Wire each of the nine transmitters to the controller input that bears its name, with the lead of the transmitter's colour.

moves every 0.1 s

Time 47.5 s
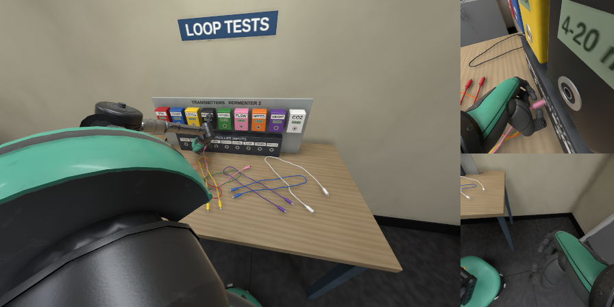C540 R630596190458589516565517574012t517528606i518566608m506543574r490540566l479539560e565580134 L457630419523588542597485478011t518471607i518435607m506456567r490458559l478460554e429543333 E552537

L500498499m500500506r500501504
L502491494r500500504l500500502
L504483487500501500500m500500503r500500502l500500502
L513478481501506500500r500500502
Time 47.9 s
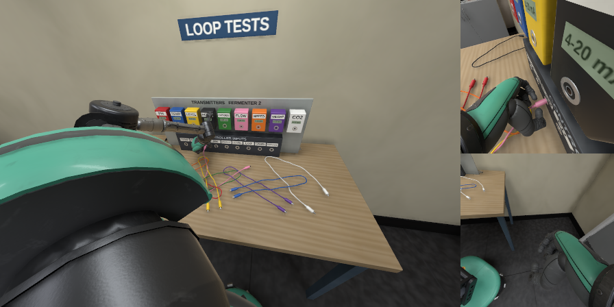C540 R630596190458589516565517574012t517528606i518566608m506543574r490540566l479539560e565580133 L458627416523588542596485478010t518471606i517435608m506456573r490459564l478460557e427541332 E552537

L522477479501513500500t499502500i500499500r500500502l501500502
L528480479501517501500m500500501r500500502
L530485481501518501500
L531488482500519501500l500501501
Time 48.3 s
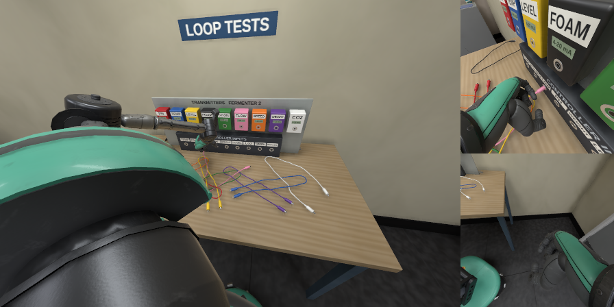C540 R630596190458589516565517574012t517528606i518566608m506543574r490540566l479539560e565580134 L469619408531587538590487458012t517472606i517434608m506456574r490459566l479460559e421536328 E552537

L530490483500519501500
L530492483501519501500
L531493482501519500500
L532494482501519500500e496501497
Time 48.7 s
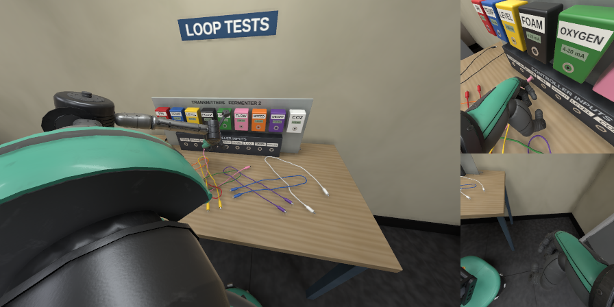C540 R630596190458589516565517574012t517528606i518566608m506543574r490540566l479539560e565580134 L483615400539588529575488435012t517472606i517434608m506456574r490459566l479461559e420534327 E552537

L532495482501519500500
L531496482501519500500
L530495483502519500500
L530497482502519500500
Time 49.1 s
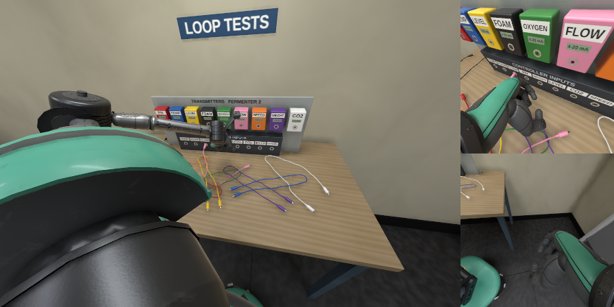C540 R630595190458589516565517574012t517528606i518566608m506543574r490540566l479539560e565580133 L494612393544587520557490418012t517472606i517434608m506456574r490459566l479461559e419533326 E552537

L531497481501518500500
L531498481501518500500
L531499481501519500500
L530500481501519500500
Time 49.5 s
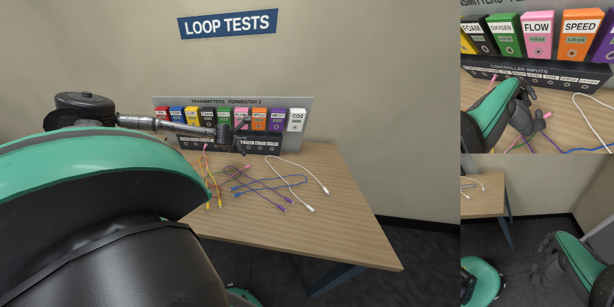C540 R630595190458589516565517574012t517528606i518566608m506543574r490540566l479539560e565580133 L509612384548587508530492405012t517472606i517434608m506456574r490459566l479461559e420534327 E552537

L529500481501519499500
L529501480501519499500
L529501479501519499500
L529501479502518499500
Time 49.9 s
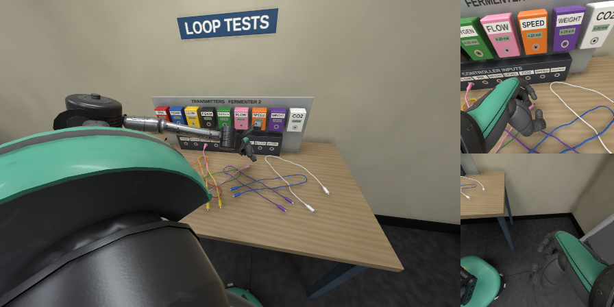C540 R630595190458589516565517574012t517528606i518566608m506543574r490540566l479539560e565580133 L521612375549587495503493400012t517472606i517434608m506456574r490459566l479461559e423536329 E552537

L529502479502518499500
L528503478501519500500
L528504477501519500500
L528504477501518499500e512506508
